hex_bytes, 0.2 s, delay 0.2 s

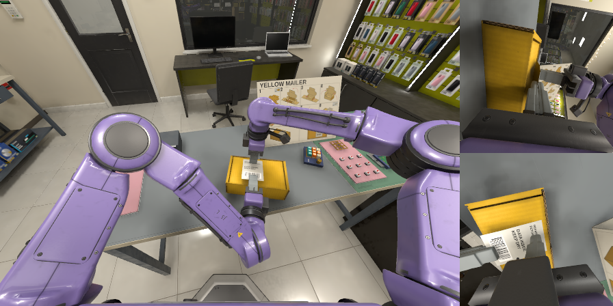R 90 444 392, 0 100 0, 15 0 99, 0. L 79 441 301, 14 14 98, 2 -99 14, 0. Base. Head 0 46. Camera 531, 0 72 70, 100 0 0

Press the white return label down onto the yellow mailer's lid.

800800800800800800FFF800800800800800800FFD800800800800800
